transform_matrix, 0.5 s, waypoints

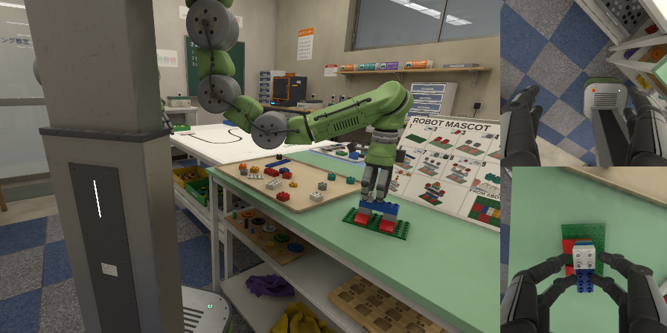R 104 -651 83, 0 0 -100, 93 -36 0, 41, tips 18 -28 146, 18 29 146, -18 17 143, -18 -18 144. L 396 229 157, 0 0 -100, 0 -100 0, 126, tips 18 74 147, 18 -74 147, -18 -74 147, -18 74 147. Base. Camera -630 -495 369, 92 25 -30, 27 -96 1
right matrix: 0.358 0.934 0.002 0.104 0.934 -0.358 0.004 -0.651 0.004 0.001 -1.000 0.083; gripper: 0.041; thumb: 0.018 -0.028 0.146; index: 0.018 0.029 0.146; middle: -0.018 0.017 0.143; ring: -0.018 -0.018 0.144
left matrix: 1.000 -0.001 -0.001 0.396 -0.001 -1.000 0.002 0.229 -0.001 -0.002 -1.000 0.157; gripper: 0.126; thumb: 0.018 0.074 0.147; index: 0.018 -0.074 0.147; middle: -0.018 -0.074 0.147; ring: -0.018 0.074 0.147
base: 0.000 0.000 0.000

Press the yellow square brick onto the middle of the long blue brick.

right matrix: 0.358 0.934 0.002 0.114 0.934 -0.358 0.004 -0.639 0.004 0.001 -1.000 0.106; gripper: 0.042; thumb: 0.018 -0.029 0.147; middle: -0.018 0.028 0.146; ring: -0.018 -0.029 0.147
left matrix: 1.000 -0.001 0.000 0.396 -0.001 -1.000 0.001 0.229 0.000 -0.001 -1.000 0.157
